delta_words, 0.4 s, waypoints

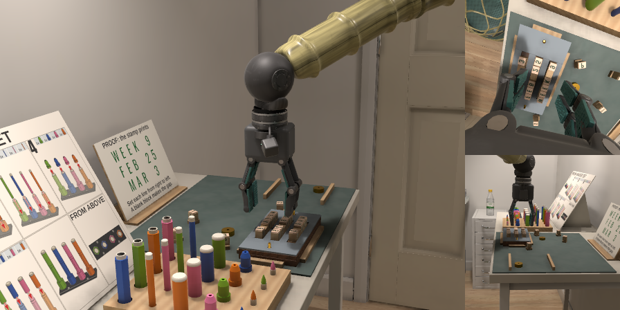R 61 376 998, 0 100 1, -94 0 34, 64. Camera 1236, -1 27 96, 100 3 0

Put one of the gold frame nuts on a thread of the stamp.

R left 72 down 5 away 15 ccw 2 close 27
